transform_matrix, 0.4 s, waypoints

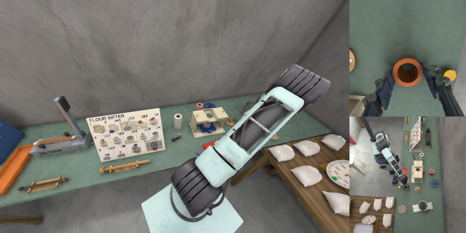R 148 -558 50, 0 0 -100, -100 -1 0, 53. Base. Camera -12 93 727, 59 -36 -73, -52 -85 0
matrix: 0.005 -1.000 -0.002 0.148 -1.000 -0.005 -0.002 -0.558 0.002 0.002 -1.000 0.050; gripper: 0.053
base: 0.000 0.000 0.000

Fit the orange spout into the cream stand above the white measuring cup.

matrix: -0.026 -1.000 -0.002 0.156 -1.000 0.026 -0.002 -0.541 0.002 0.002 -1.000 0.096; gripper: 0.044
